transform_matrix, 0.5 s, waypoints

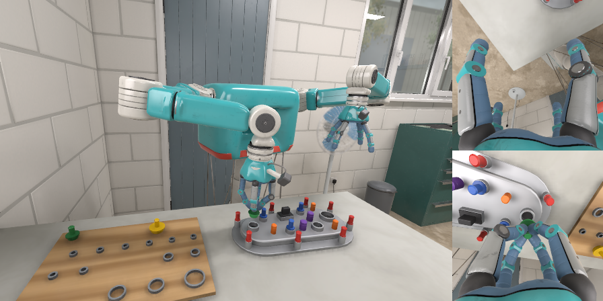R 434 -277 975, -1 0 -100, -72 -70 1, 6, tips 0 -9 123, 9 0 122, 0 11 123, -10 0 123. L 412 122 1092, 0 0 -100, 0 -100 0, 126, tips 0 73 123, 73 0 123, 0 -73 123, -73 0 123. Base. Camera 812 -593 1253, -83 49 -27, 50 86 4
right matrix: 0.695 -0.719 -0.013 0.434 -0.719 -0.695 -0.005 -0.277 -0.005 0.012 -1.000 0.975; gripper: 0.006; thumb: 0.000 -0.009 0.123; index: 0.009 0.000 0.122; middle: 0.000 0.011 0.123; ring: -0.010 0.000 0.123
left matrix: 1.000 -0.001 0.000 0.412 -0.001 -1.000 0.000 0.122 0.000 0.000 -1.000 1.092; gripper: 0.126; thumb: 0.000 0.073 0.123; index: 0.073 0.000 0.123; middle: 0.000 -0.073 0.123; ring: -0.073 0.000 0.123
base: 0.000 0.000 0.000

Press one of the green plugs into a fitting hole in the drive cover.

right matrix: 0.695 -0.719 -0.013 0.434 -0.719 -0.695 -0.006 -0.277 -0.005 0.013 -1.000 0.951; gripper: 0.000; thumb: 0.000 0.006 0.113; index: -0.011 0.000 0.108; middle: -0.002 -0.010 0.110; ring: 0.012 0.000 0.108
left matrix: 1.000 -0.001 0.001 0.413 -0.001 -1.000 0.000 0.122 0.001 0.000 -1.000 1.093
base: 0.000 0.000 -0.001
